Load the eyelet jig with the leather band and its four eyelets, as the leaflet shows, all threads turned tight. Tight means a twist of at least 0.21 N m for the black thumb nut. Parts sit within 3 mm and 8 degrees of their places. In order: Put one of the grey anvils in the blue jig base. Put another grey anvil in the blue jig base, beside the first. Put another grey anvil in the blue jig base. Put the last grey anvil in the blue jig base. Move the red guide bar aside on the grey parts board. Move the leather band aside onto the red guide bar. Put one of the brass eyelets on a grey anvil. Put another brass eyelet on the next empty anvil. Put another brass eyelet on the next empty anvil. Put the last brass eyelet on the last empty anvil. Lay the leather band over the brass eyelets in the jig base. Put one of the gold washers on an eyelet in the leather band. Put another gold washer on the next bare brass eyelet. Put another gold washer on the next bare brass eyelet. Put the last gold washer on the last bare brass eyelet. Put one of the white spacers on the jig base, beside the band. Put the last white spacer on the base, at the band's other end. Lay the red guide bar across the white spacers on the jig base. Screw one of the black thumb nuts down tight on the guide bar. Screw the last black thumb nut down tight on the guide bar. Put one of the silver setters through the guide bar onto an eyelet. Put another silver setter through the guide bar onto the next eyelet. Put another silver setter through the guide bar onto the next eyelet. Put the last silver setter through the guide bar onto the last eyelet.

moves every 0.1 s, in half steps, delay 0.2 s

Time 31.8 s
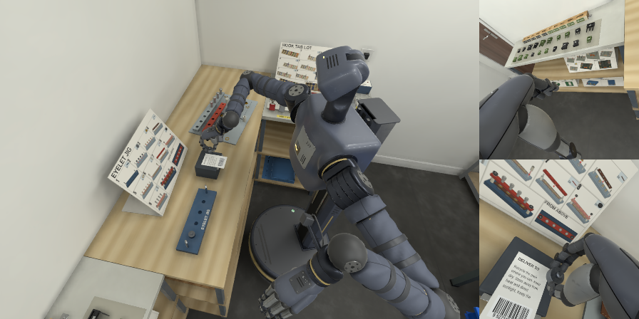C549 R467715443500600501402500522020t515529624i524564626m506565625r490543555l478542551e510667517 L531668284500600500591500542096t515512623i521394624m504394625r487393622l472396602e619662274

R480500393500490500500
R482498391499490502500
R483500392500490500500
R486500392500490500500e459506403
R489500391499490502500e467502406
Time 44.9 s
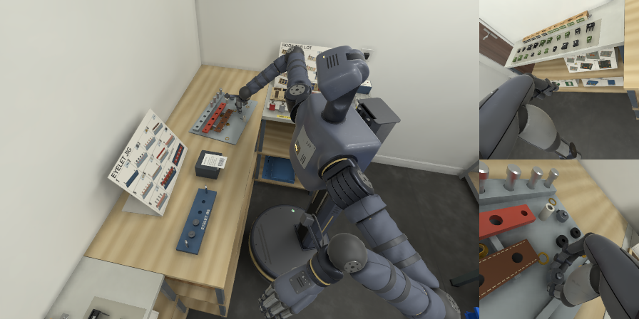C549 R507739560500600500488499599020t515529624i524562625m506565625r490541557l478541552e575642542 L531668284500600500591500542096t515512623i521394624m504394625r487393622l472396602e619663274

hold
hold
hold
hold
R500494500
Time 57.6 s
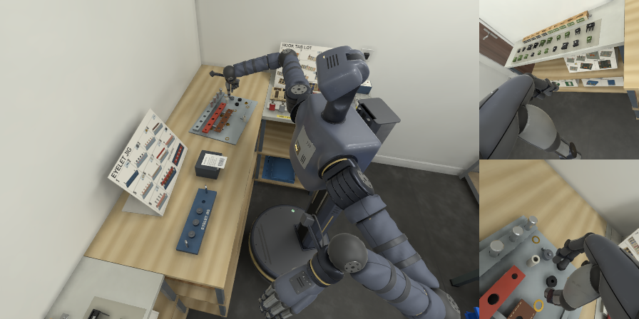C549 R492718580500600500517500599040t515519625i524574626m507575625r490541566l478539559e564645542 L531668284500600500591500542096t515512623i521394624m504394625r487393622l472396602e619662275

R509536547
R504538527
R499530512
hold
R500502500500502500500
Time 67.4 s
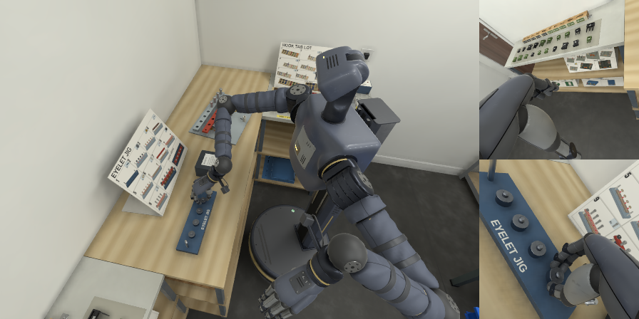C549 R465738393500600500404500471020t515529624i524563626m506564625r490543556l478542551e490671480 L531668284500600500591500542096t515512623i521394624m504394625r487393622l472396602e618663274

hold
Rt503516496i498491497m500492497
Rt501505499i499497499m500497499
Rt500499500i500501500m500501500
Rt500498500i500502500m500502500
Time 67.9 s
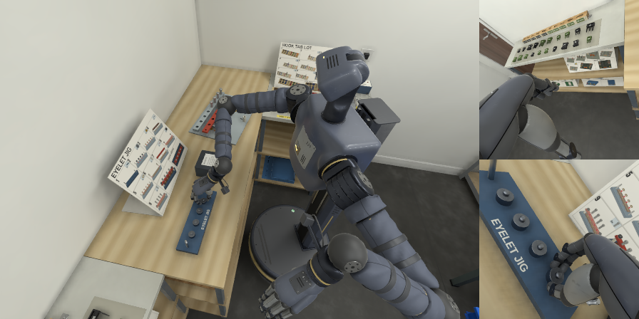C549 R465738393500600500404500471023t515527625i524564626m506565625r490543556l478542551e490672480 L531668284500600500591500542096t515512623i521394624m504394625r487393622l472396602e618663274

Rt500497500i500503500m500504500
Rt500496500i500504500m500504500
Rt500492500i500511500m500509500r500500503l500499504
Rt500494500m500506500r500499503l500499503
Ri499508499r500498507l501498506
Ri499502500r500499503l500499503
Ri500499500l500500503
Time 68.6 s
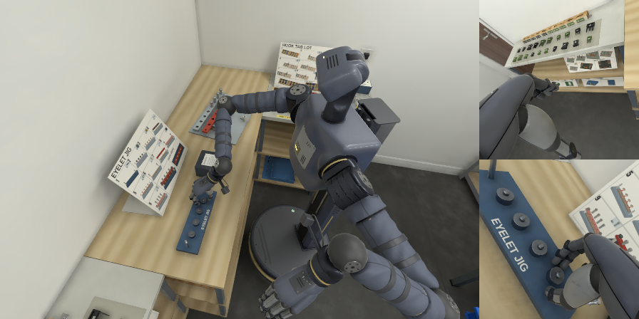C549 R465739393500600500404500471041t515520624i524576625m506574625r490541559l478540554e490672480 L531668284500600500591500542096t515512623i521394624m504394625r487393622l472396602e618663274

Ri500498500r500500502l500500502
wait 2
Rr500500502l501500501
R500498500r500500502
R500492500
R502476501r500500502
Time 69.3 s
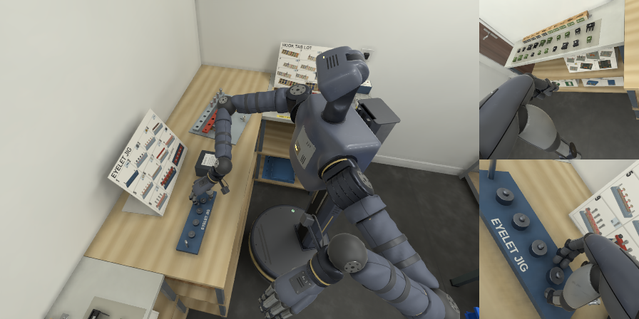C549 R465739393500600500404500471040t515519624i524575625m506574625r490541564l479540559e490672480 L531668284500600500591500542096t515512623i521394624m504394625r487393622l472396602e618663274

R501460503
R501444510
R500434524500502500500l500499501e498460525
R503436550500504500500e506458548
R503444574500508500500e518462570
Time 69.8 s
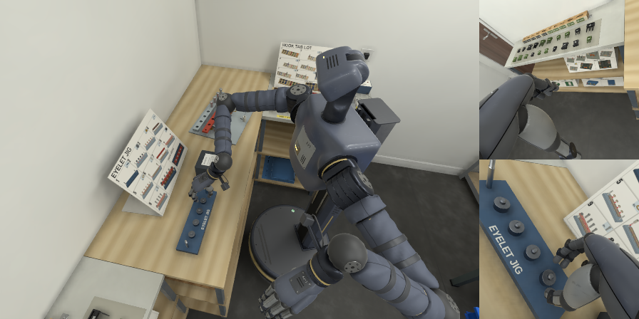C549 R465729394500600500404500471040t515519624i524575625m506574625r490541566l479540559e489666483 L531668284500600500591500542096t515512623i521394624m504394625r487393622l472396602e618663274

R503460596500510500500e531468583
R502474605500512500500
R503488610501514498500
R503494610501516498500
R505498612500516500500
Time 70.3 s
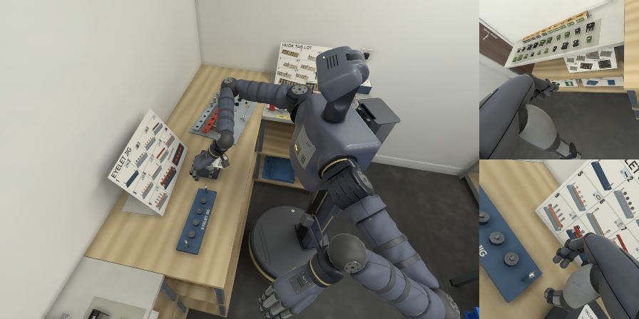C549 R465717420499600500402499481040t515519624i524575625m506574625r490541566l479539560e499658506 L531668284500600500591500542096t515512623i521394624m504394625r487393622l472396602e618663274

R506498610500514500500e573482581
R505500612501514498500e578480574
R503500610501514498500e581478566
R503500610500514500500
R503498610500516500500
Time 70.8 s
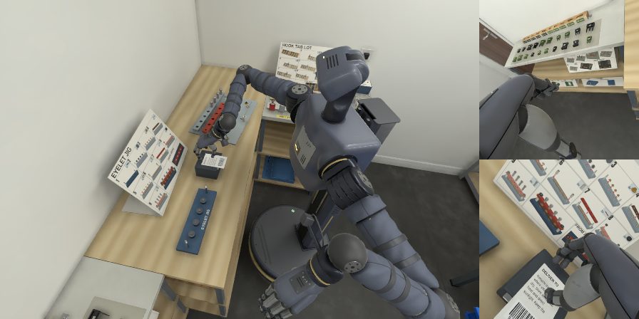C549 R466717450500600500400500495040t515519624i524575625m506574625r490541566l479539560e519654527 L531668284500600500591500542096t515512623i521394624m504394625r487393622l472396602e619662274

R503500610500516500500
R503500610502514501500
R505500612502514501500
R503500610500514500500
R503500610500516500500
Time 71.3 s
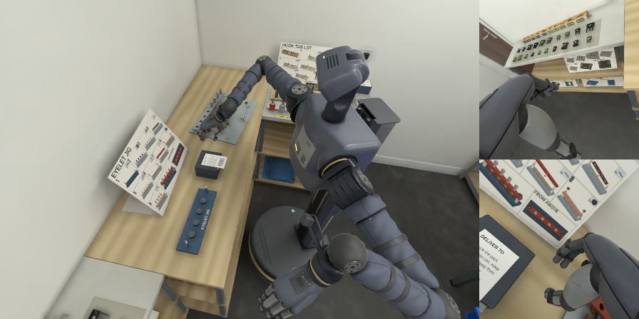C549 R467717477499600500400499507040t515519624i524575625m506574625r490541566l479539560e543650539 L531668284500600500591500542096t515512623i521394624m504394625r487393622l472396602e619662275

R503500610501516498500
R503500610500514500500
R503500610500514500500e555490508
R505502612500516500500e548496504
R503504610500514500500e539498502
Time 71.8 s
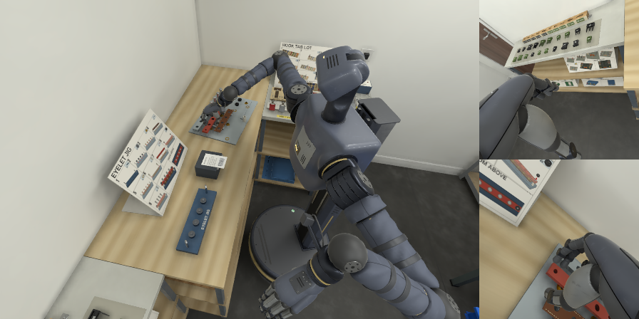C549 R468717510500600500403500522040t515519624i524575625m506574625r490541566l479539560e560646542 L531668284500600500591500542096t515512623i521394624m504394625r487393622l472396602e619662275

R503510606502512501500
R502516598502512501500
R503528582500508500500
R502532564500506500500
R502536540
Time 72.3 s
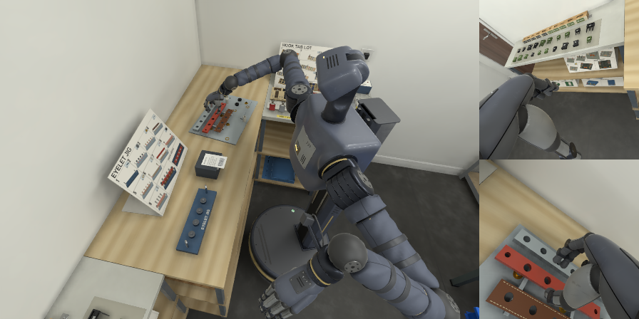C549 R469720535500600500405500533040t515519624i524575625m506574625r490541566l479539560e567645542 L531668284500600500591500542096t515512623i521394624m504394625r487393622l472396602e619663274

R500534522
R500522507
hold
R500500500
hold
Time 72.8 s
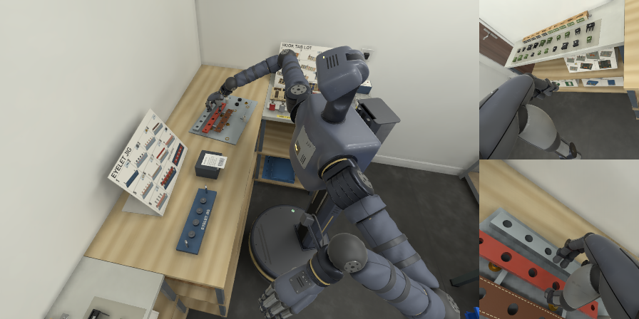C549 R469727542500600500406500534040t515519624i524575625m506574625r490541566l479539560e565645542 L531668284500600500591500542096t515512623i521394624m504394625r487393622l472396602e619663274

R500502500
R500516500
R501532503
R501542503
R500542500
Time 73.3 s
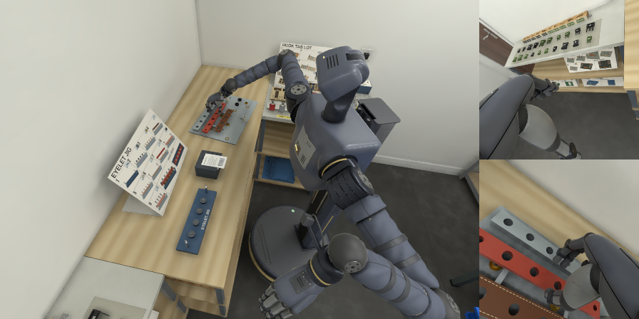C549 R469732543500600500406500534040t515519624i524575625m506574625r490541566l479539560e563646542 L531668284500600500591500542096t515512623i521394624m504394625r487393622l472396602e619663274

R500534500
R500524500
R500512500
hold
hold
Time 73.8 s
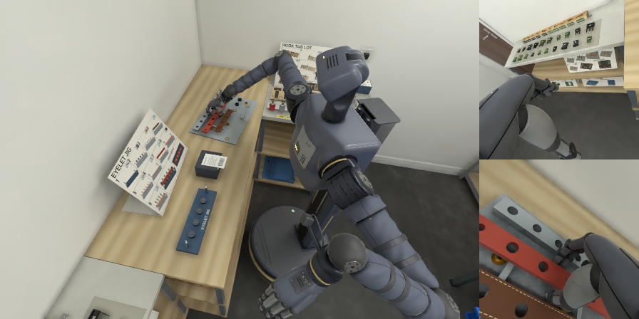C549 R469739543500600500406500534040t515519624i524575625m506574625r490541566l479539560e559647542 L531668284500600500591500542096t515512623i521394624m504394625r487393622l472396602e619663274

hold
Rt500505500i500496500m500495500
hold
Rt500505500i500496500m500495500
Rt500505500i500496500m500501500
Rt500501500i500496500m500501500
Rt500505499i500498500m500496499r500500499l500500499
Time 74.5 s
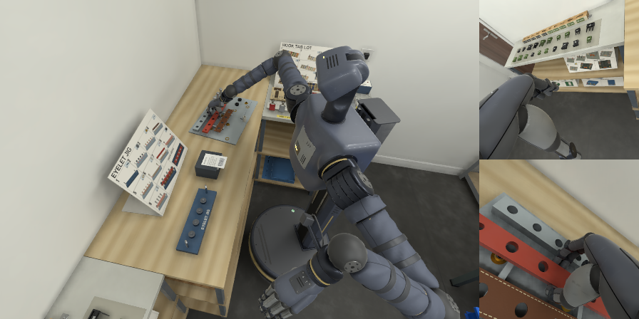C549 R469739543500600500406500534032t515524625i524570625m506571626r490541566l479539560e559647542 L531668284500600500591500542096t515512623i521394624m504394625r487393622l472396602e619663274

Rt501514496i499494498m500491497r500500497l500501498
Rt502524493i499489497m499487496l501500497
Rt502525492i498488497r500500497l501501497
Rt502525492i499487497m499487496r500500497
Rr500500497l501500498
Rr500500497l500500498
Rr500500497l500500498
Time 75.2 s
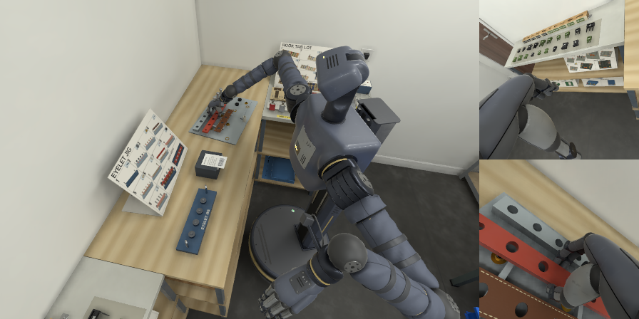C549 R469739543500600500406500534028t515526624i524569625m506569625r490541562l479540556e559647542 L531668284500600500591500542096t515512623i521394624m504394625r487393622l472396602e619663274

R500496500
R500492500i498488497r500501497l500501498
R500480500
R500466500
R499448497t503525492r499501498l500501498
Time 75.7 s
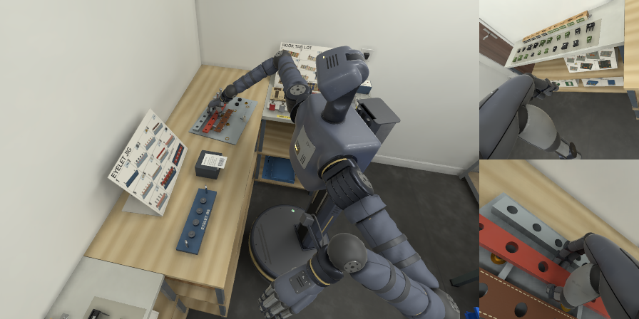C549 R469738543500600500406500534028t515526624i524569625m506569625r490541558l479540553e560646542 L531668285500600500591500542096t515512623i521394624m504394625r487393622l472396602e619663274

R499434497
R488424492e525500502
R472420481
R447436467
R425464454
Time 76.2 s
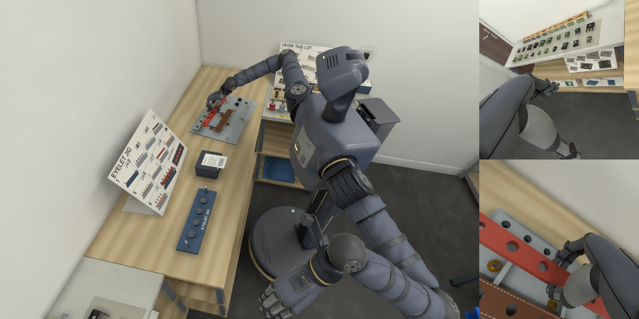C549 R467722542500600500406500535028t515526624i523569625m506569625r490542556l478541551e565646542 L531668284500600500591500542096t515512623i521394624m504394625r487393622l472396602e619662274

R418500450
R426532455
R449554468
R471560483
R488558492
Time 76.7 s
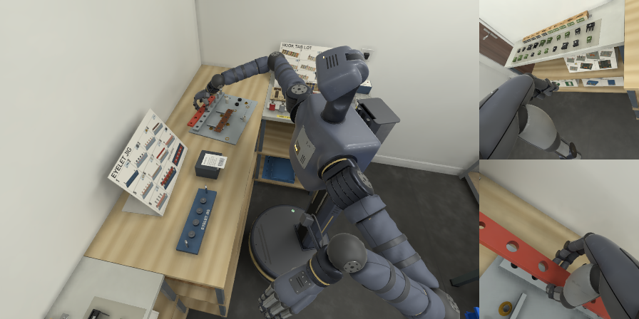C549 R449721531500600500406500534028t515526624i523569625m506569625r490542556l478541551e546649540 L531668284500600500591500542096t515512623i521394624m504394625r487393622l472396602e619662274

R495548497
R499530497
R502512501
hold
hold
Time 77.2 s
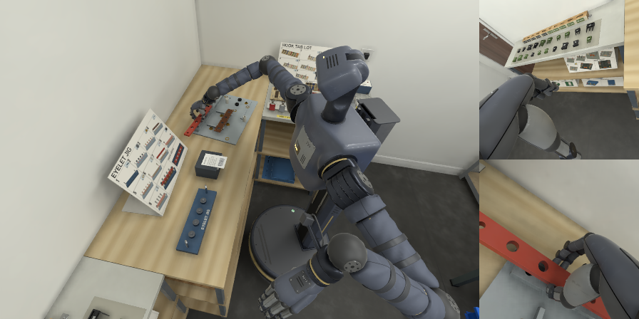C549 R446733529500600500406500534028t515526624i523569625m506569625r490542556l478541551e541652538 L531668285500600500591500542096t515512623i521394624m504394625r487393622l472396602e619662275

Rt501525492r500501500
hold
R501498498
R499506497502498501500
R499516497502496501500
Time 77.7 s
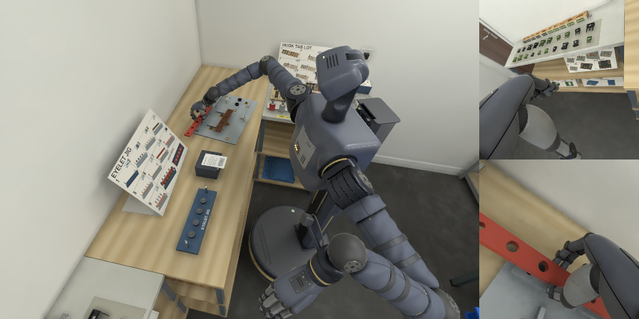C549 R446733529500600500406500534028t514526624i523569625m506569625r490543556l478541551e541652538 L531668284500600500591500542096t515512623i521394624m504394625r487393622l472396602e619662275

R500518500501496503500
R500512500
R500504500
R500500500
hold
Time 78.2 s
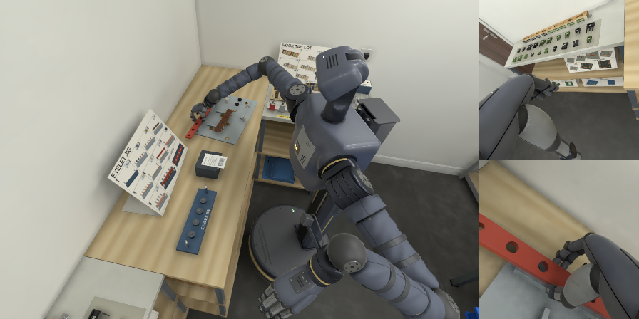C549 R446737529498600501405498532028t514526624i523569625m506569625r490543556l478541551e540653538 L531668285500600500591500542096t515512623i521394624m504394625r487393622l472396602e619662274

hold
Rt502519495i499491498m500490497
R500500500t500506499i500497499m500497499
Rt500499500i500501500m500501500
Rt500498500i500502500m500502500
Rt500497500i500503500m500503500
Rt500496500i500504500m500504500
Rt500491500i500506500m500506500r500500503l500500503
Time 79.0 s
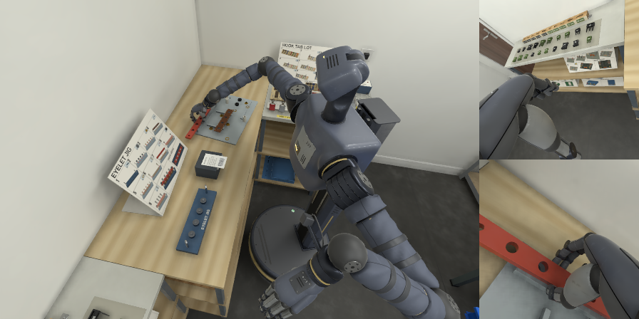C549 R446737529498600501405498532033t514524624i523571625m506571626r490543556l478541551e540653538 L531668284500600500591500542096t515512623i521394624m504394625r487393622l472396602e619662275

R502500501t501493500i500504500r500499504l500499503
Rt501496500r500498507l501498506
Rl500499504
Rr500500503l500500503
Rr500500502l500500502
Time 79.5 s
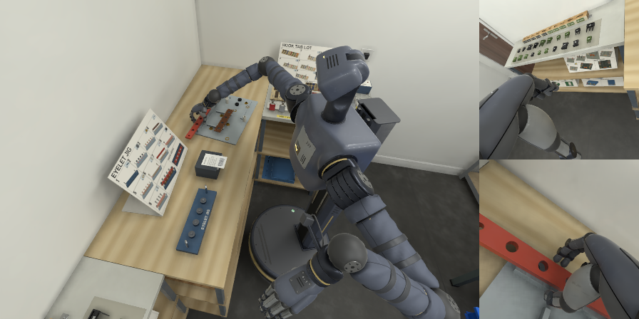C549 R446737529498600501405498532046t515516624i524577625m506578626r490541562l478540556e540653538 L531668284500600500591500542096t515512623i521394624m504394625r487393622l472396602e619662275

Rr500500502
hold
Rl501500501
R500496500r500499501
R500492500
R500482500l500499501
R500470500
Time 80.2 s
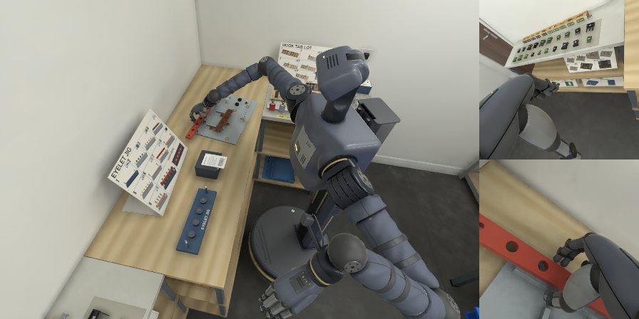C549 R446737529498600501405498532047t515516624i524577625m506578626r490540566l479540559e540652538 L531668284500600500591500542096t515512623i521394624m504394625r487393622l472396602e619662275

R498458499
R501452498
R500446500
R500442500
R500446500
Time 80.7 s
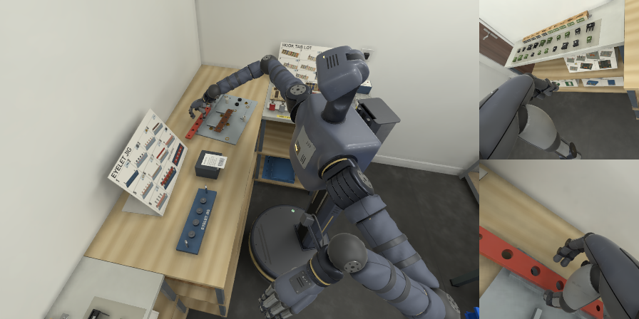C549 R446725529498600501405498532047t515516624i524577625m506578626r490540566l478539560e544650539 L531668284500600500591500542096t515512623i521394624m504394625r487393622l472396602e619662274

R500456500
R501476498
R500492500
hold
hold
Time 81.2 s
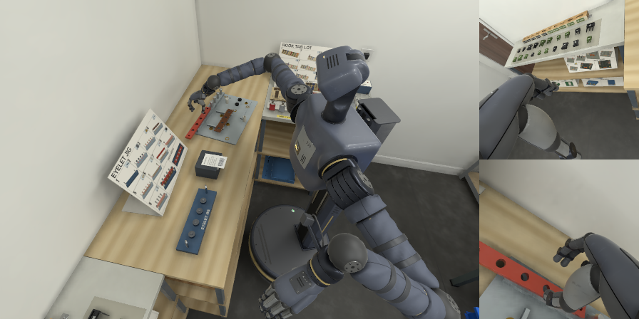C549 R446716529498600501405498532047t515516624i524577625m506578626r490540566l478539560e546649540 L531668284500600500591500542096t515512623i521394624m504394625r487393622l472396602e619662274

hold
Rt500497501i500505501m500495498
Rt500489501i497514501m499479487
Rt500479500i495523500m499471471
Rt500476498i494521498m500473457
Ri494514497m501487464
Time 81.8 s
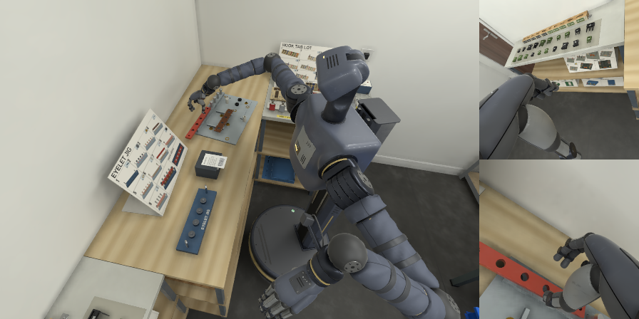C549 R446716529498600501405498532051t515509625i522587627m505564618r490540566l478539560e546649540 L531668284500600500591500542096t515512623i521394624m504394625r487393622l472396602e619662274

Rt500491498m501495482
Rm501498493
Rm500500496
R500498500t500504501i500496501
R506488502t500511501i500488501
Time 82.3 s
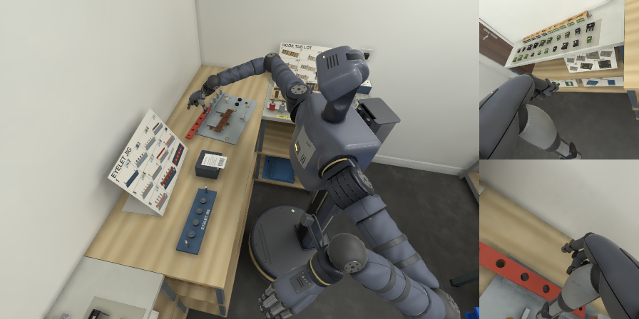C549 R446716529498600501405498532071t515488623i515605624m506543576r490540566l478539560e546649540 L531668284500600500591500542096t515512623i521394624m504394625r487393622l472396602e619662275

R515478503t500512501i500488501
R534480506t500513500i500487500
R555490511t500512500i500487500
R573498518t500513500i500487500e569490512
R583500520t500505500i500496500e577492508
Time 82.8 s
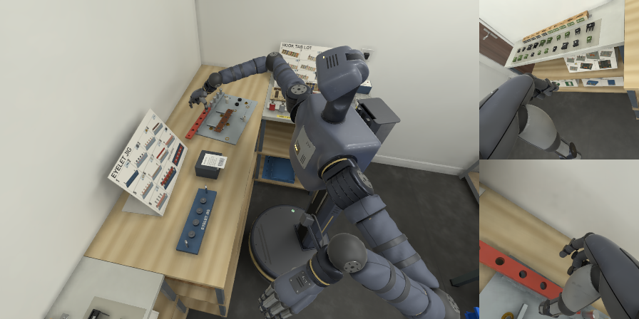C549 R451713530498600501405498532049t515503624i515589625m506544574r490540566l478539560e554647541 L531668284500600500591500542096t515512623i521394624m504394625r487393622l472396602e619662275

R590504520499502497500t500513499i500490499m500500498r500501498l500501498e589492504
R593510519t500503500i500498500m500499500r500501500l501500500
R584526518t500499500i500499500r500500501
R571540516498502499500t500498500m500500501l500500501
R548550511
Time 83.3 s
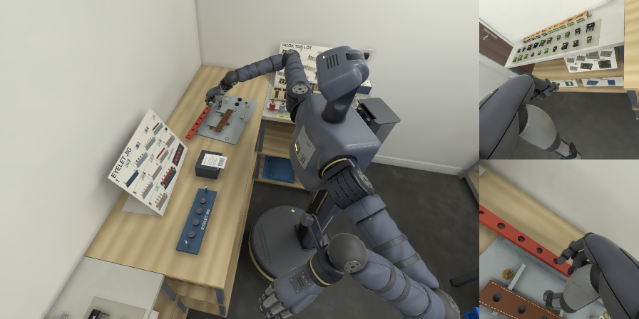C549 R476715536499600501406499533030t515515624i515578625m506543574r490541566l479539559e576644542 L531668284500600500591500542096t515512623i521394624m504394625r487393622l472396602e618662274

R530552506
R515548503
R506538502
R502522501
hold
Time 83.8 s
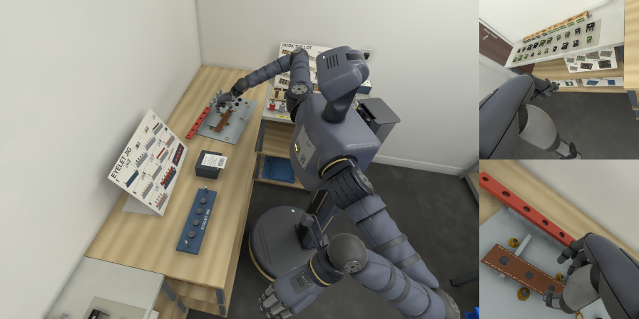C549 R484728537499600500406499534032t515515624i515579625m506544574r490540566l478539560e578643541 L531668284500600500591500542096t515512623i521394624m504394625r487393622l472396602e619662274

hold
hold
R498516499
R498532499
R500542500
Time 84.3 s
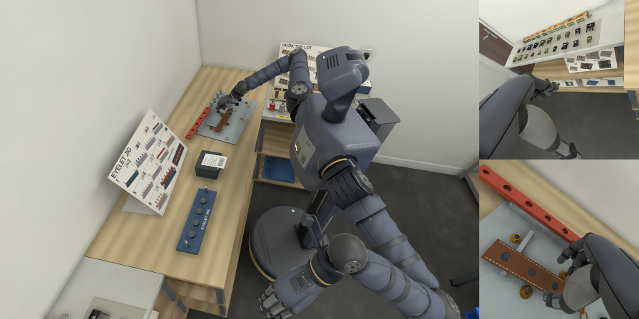C549 R484731537499600500406499534032t515515624i515579625m506544574r490540566l478539560e577644541 L531668284500600500591500542096t515512623i521394624m504394625r487393622l472396602e619662274

R500542500
R500534500
R500522500500498500500
R500512500
hold
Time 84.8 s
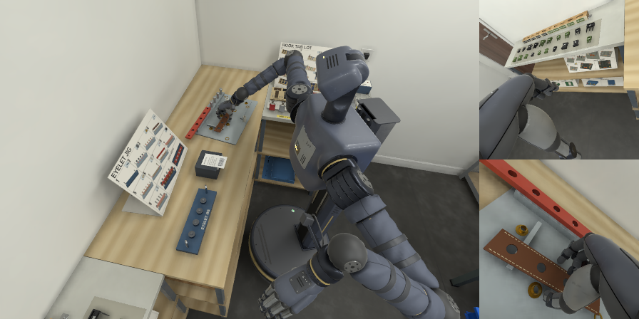C549 R484739537499600500406499533032t515515624i515579625m506544574r490540566l478539560e573646542 L531668284500600500591500542096t515512623i521394624m504394625r487393622l472396602e619663274

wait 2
Rt500505500i500495500
hold
Rt500505500
Rt500504500i500496500
Ri500496500
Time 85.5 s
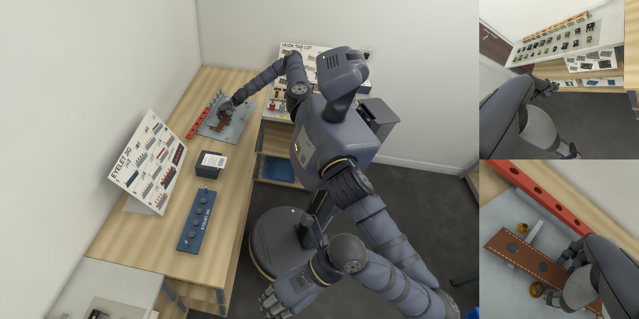C549 R484740537500600500406499533026t515518624i515575625m506544574r490540566l478539560e572646542 L531668284500600500591500542096t515512623i521394624m504394625r487393622l472396602e619662274

Rt500501500i500498500
Rt500506499i500494499m500500498r500500498l501500498
Rt500511498i501489498m500500497r500500497
Rt500512498i501488498m500500497l501500497
Rt501513498i502487498m500500497r500500497
Rm500500497r500500497l501500497
Rm500500497r500500497
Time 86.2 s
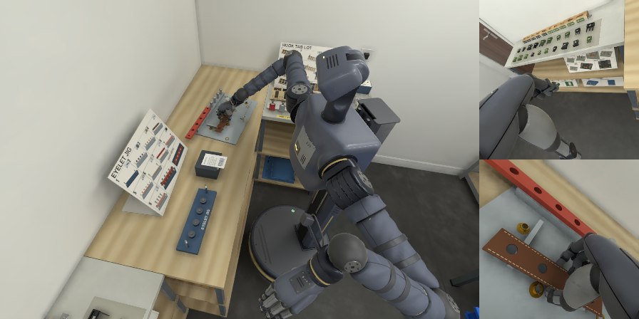C549 R484740537500600500406499533023t515521624i516573625m506544570r490540563l479539557e572646542 L531668284500600500591500542096t515512623i521394624m504394625r487393622l472396602e619662274

Ri501487497m500500497r500500497l500500498
R500498500m500500497r500500497l500500498
R500494500
R498482499m500500497r500501498l500501498
R494470498e513500499
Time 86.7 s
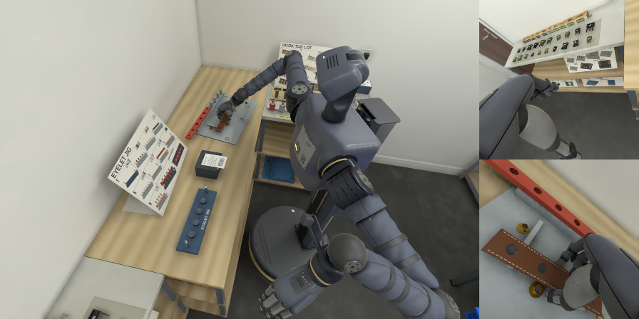C549 R484739537499600500406499533023t515520624i515572625m506544566r490540559l479539553e572646542 L531668284500600500591500542096t515512623i521394624m504394625r487393622l472396602e619662274

R479466495
R456470490500502500500t500508498i500493499m500501498r500501499l500501499
R432480486t500505499
R434490487t499497503i499504503m500500511r500499508l500499508
R462496492t499496503i499504503m500499512
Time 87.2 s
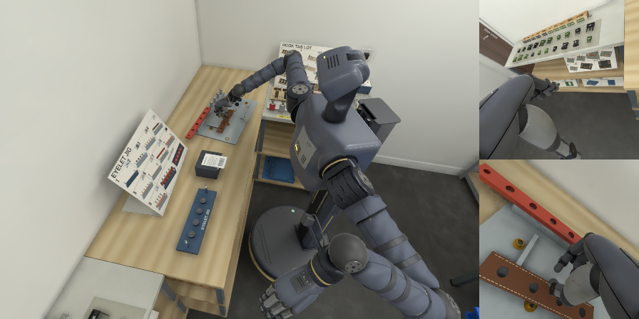C549 R475732535499600500406499534001t516535622i516558623m506545562r490541557l478541552e568646542 L531668284500600500591500542096t515512623i521394624m504394625r487393622l472396602e618663274

Rt499498502i499502502
Rt500504500i500496500
R503500499500500500500t500506500i500494500
R500502500t500505500i501495500
Rt500504500i501495500
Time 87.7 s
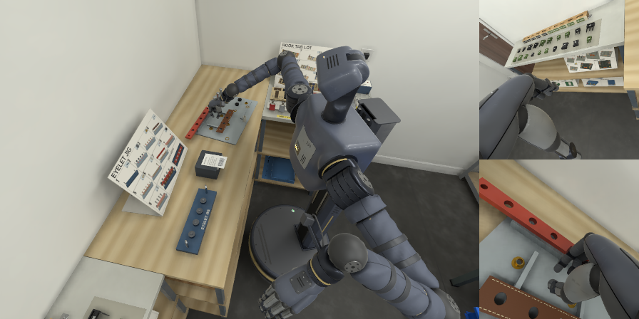C549 R470731534500600500406500534001t515535624i516559626m506544574r490540566l478539560e564647542 L531668284500600500591500542096t515512623i521394624m504394625r487393622l472396602e618663274

Rt500504500i501494500
Rt500504500
R503496499t500493500i499505500
R504484501t500484500i499517500
R513478502t500476500i499524500
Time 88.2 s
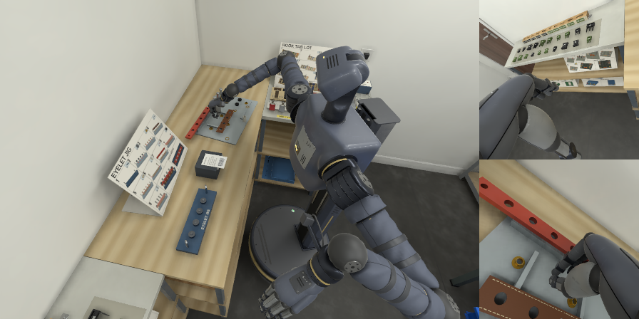C549 R471731534500600500406500534000t515537625i516555626m506544574r490540566l478539560e564647542 L531668284500600500591500542096t515512623i521394624m504394625r487393622l472396602e618663274

R531484504500498500500
R550492505500496500500i500512499
R554498505500496500500
R552502506500496500500
R540504505
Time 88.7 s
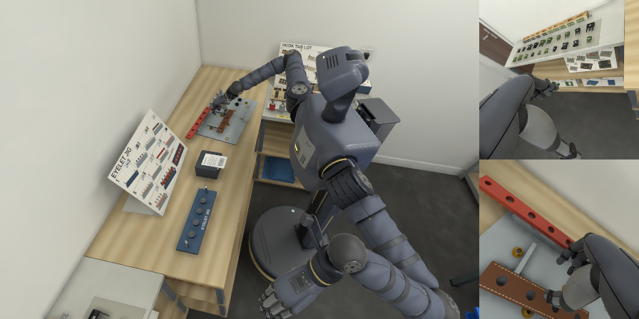C549 R480728535500600500405500532030t515515625i516578626m506544574r490540566l478539560e574645542 L531668284500600500591500542096t515512623i521394624m504394625r487393622l472396602e618663274

R531504504498498499500
hold
hold
R500500500
hold
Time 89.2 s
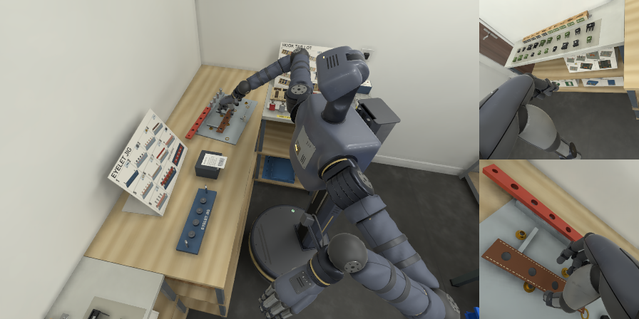C549 R486729536500600500405500530031t515515625i516578626m506544574r490540566l478539560e580643541 L531668284500600500591500542096t515512623i521394624m504394625r487393622l472396602e618663274

R500506500
R500520500
R498534499
R498542499e481518504
R499542502e483518503
R500532500
